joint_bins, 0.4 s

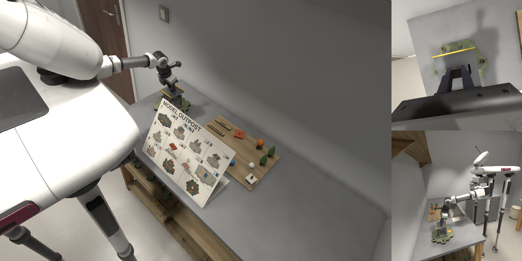R joints -84 101 101 90 81 59 -9, 747 359 137, 35 1 -94, 7 -100 1, 21. Torso joints 684. Base. Camera 105 -461 931, 49 46 -74, 74 -67 7

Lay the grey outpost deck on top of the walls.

130 125 133 129 134 125 124 38 128 128 128 128
